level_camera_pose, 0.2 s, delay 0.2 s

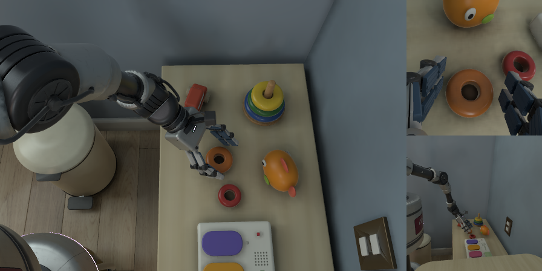R 50 840 276, 63 72 -29, -41 -1 -91, 82. Camera 879, 1 93 37, 100 -1 0
R512710319563572471459499409082

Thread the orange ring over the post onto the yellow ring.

R513711319563572472459500409054
